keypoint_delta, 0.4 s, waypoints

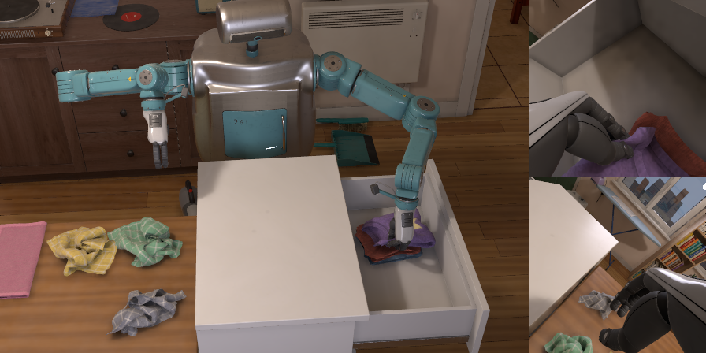R -303 1258 1566, 0 100 0, 5 0 -100, 30, tips 15 25 124, 21 69 125, 4 69 125. L 337 1501 1469, -18 92 34, -20 -38 91, 0, tips 15 -35 126, 22 -50 126, 3 -51 127. Base. Camera 1600, -1 65 76, 100 2 0

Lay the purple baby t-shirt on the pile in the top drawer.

R500500499501500496500500505t500500500i500499501m500500500 L496486496501502496499498504t505458479i496526486m502517490 B499500500
